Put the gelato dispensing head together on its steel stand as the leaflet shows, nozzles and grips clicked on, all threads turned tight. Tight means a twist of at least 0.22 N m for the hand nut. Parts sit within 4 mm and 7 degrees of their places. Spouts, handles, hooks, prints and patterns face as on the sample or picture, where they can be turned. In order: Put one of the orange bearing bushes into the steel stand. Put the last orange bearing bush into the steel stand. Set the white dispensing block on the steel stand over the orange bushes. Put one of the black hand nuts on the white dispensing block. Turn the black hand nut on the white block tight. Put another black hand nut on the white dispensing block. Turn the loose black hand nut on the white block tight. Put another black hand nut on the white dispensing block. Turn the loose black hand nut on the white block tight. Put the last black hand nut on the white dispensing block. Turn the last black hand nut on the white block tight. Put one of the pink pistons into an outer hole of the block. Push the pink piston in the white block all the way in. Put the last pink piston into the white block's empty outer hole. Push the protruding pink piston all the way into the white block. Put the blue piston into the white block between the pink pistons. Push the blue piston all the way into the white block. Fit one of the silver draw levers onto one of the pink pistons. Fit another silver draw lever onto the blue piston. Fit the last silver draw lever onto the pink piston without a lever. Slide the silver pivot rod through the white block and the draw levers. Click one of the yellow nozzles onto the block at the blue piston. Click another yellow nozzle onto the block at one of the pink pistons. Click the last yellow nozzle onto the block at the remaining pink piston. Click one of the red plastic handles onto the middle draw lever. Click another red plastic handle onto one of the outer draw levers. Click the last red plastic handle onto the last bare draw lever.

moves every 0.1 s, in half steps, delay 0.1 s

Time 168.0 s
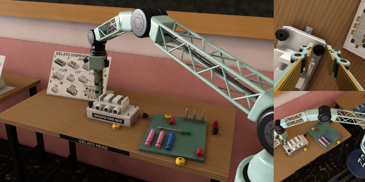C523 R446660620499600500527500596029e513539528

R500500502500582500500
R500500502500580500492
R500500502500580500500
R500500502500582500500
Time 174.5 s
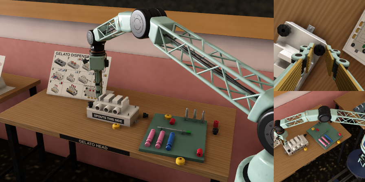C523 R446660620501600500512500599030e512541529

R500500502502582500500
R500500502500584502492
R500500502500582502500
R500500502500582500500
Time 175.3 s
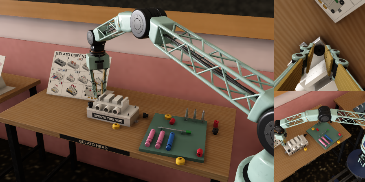C523 R446660620500600500598500522028e512541529

R500500502502542500500
hold
R500500502500502500500
hold
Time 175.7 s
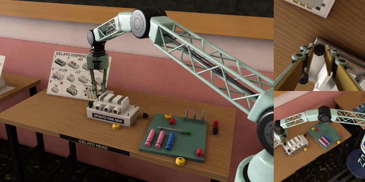C523 R446660620500600500600500496028e512541529

hold
R500500500500500500500
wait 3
R500500502500496500510
R500500502502490500508
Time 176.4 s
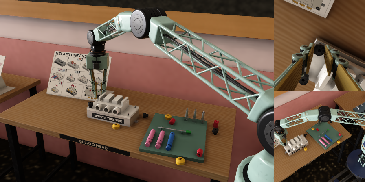C523 R446660620500600500600500497028e512541529

R500500502502472500500
R500500498500450500500
R500500500500434500500
R500500500500424500500
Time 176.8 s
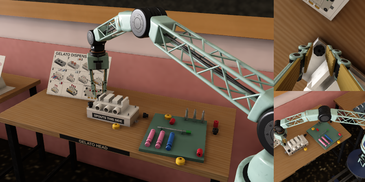C523 R446660620500600501595500530036e512540528

R500500500500420500500
R500502500500420500500
R500500498500420500500
R500498498500420498500
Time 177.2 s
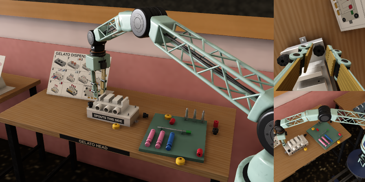C523 R446660620500600501561500579037e513539528

R500500500500420498500
R500502500500420500500
R500500500500426500500
R500498500500436500487
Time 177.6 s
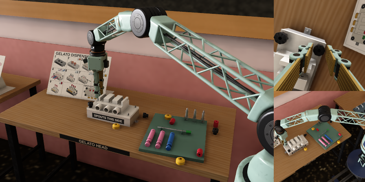C523 R446660620500600501507499600036e512539528

R500500500500458500500
R500500500500488500500
R500500500500522500500
R498498502500552500500
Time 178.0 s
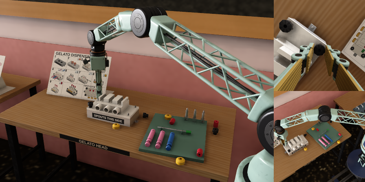C523 R446660620500600500495500600030e512540528

R500498502500570500500
R498500502500580500500
R500500502500584500490
R498500502500584500500
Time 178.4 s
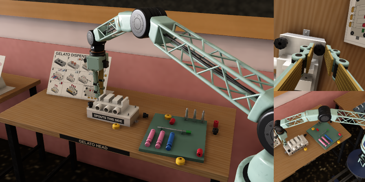C523 R446660619501600500549500587029e512540528

R500500502502582502500
R500500502502582502500
R500498502500584500500
R500498502500582500504
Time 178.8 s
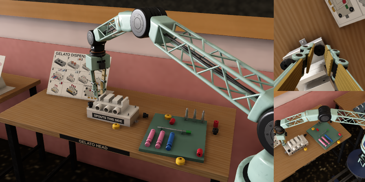C523 R446660620500600500587500550028e512540528

R500500502500576500500
R500500502500566500500
R500498502502540500500
hold
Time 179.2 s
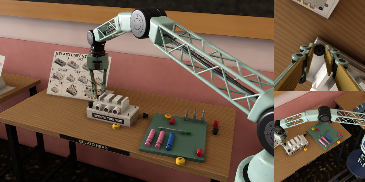C523 R446660620500600500600500498028e512540528

hold
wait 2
R500498502500498502510
R500498502500490502508
R500498502500466500500
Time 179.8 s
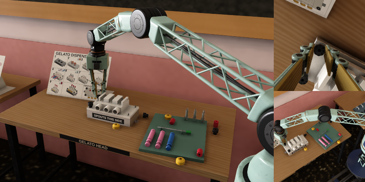C523 R446660620500600500600500499028e512540529

R500498502502440500500
R500502500502426502500
R500500498500420502500
R500500500500418500500
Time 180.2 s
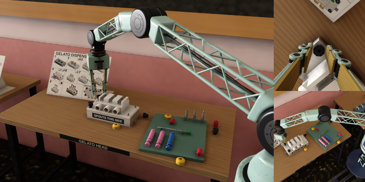C523 R446660620500600500593500536037e513540529

R500500500500418498500
R500500500500418500500
R500500500500418500500
R500500500500420500500
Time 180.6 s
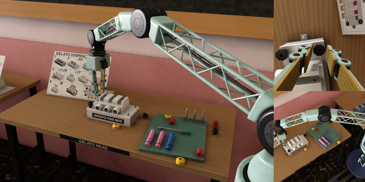C523 R446660620500600500548500588037e513540529

R498500500500422500500
R500500500500426500500
R500500500500446500486
hold
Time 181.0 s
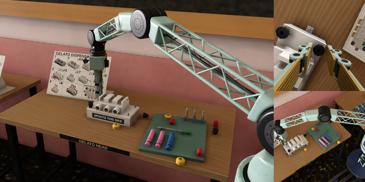C523 R446660620500600500494500600037e513540529

R500500500500516500500
R500502502502548500500
R500502502502570500500
R500502502500580500500
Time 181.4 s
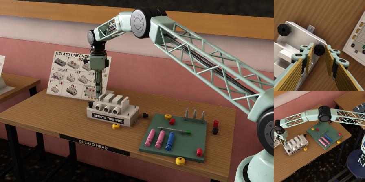C523 R446660620500600500511500599029e512540528

R500502502500582500492
R500502502500582500500
R500502502500584500500
R500502502500584500500
